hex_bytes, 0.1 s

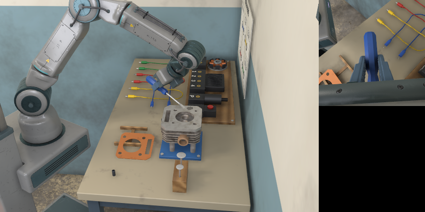R -23 624 1131, -47 73 49, 73 1 69, 22. Base. Camera 1619, -2 53 85, 100 3 0

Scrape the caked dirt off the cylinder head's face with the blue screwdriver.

7B58587B0800800800FF8800800800
